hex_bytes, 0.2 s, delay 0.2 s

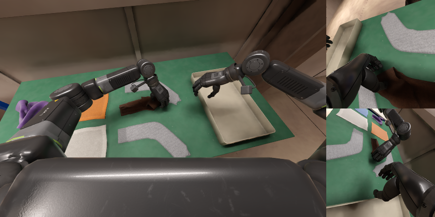R 195 434 315, -1 100 0, -96 -1 27, 46, tips 15 16 124, 21 77 125, 4 77 125, -13 78 122, -28 80 109. L -35 547 340, -17 98 11, -81 -20 55, 46, tips 15 -16 124, 21 -77 125, 4 -78 126, -13 -78 122, -28 -80 109. Base. Head 0 60. Camera 1406, 0 88 48, 100 0 0

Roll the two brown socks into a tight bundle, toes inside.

800800800800800800864800800800800800800800800800800800800800800800800800800800800800858800800800800800800800800800800800800800800800800800800800800
